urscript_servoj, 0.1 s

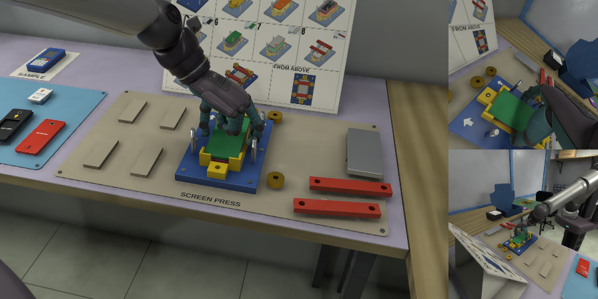R joints -57 47 -50 93 -3 45 83, 574 101 43, 2 1 -100, 50 -87 0, 72, tips 15 3 125, 24 90 125, 7 90 125, -10 41 61, -21 39 57. Torso joints 614. Camera 105 -317 503, 58 53 -62, 68 -73 2
servoj([-1.0030, 0.8206, -0.8775, 1.6183, -0.0542, 0.7843, 1.4510])
rq_move(65)
set_thumb([0.015, 0.003, 0.125])
set_index([0.024, 0.090, 0.125])
set_middle([0.007, 0.090, 0.125])
set_ring([-0.010, 0.041, 0.061])
set_little([-0.021, 0.039, 0.057])
set_torso([0.614])

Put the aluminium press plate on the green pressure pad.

servoj([-1.0088, 0.7709, -0.8989, 1.5958, -0.0724, 0.8395, 1.4243])
rq_move(63)
set_index([0.024, 0.091, 0.125])
set_middle([0.006, 0.091, 0.125])
set_ring([-0.010, 0.040, 0.065])
set_little([-0.021, 0.039, 0.059])
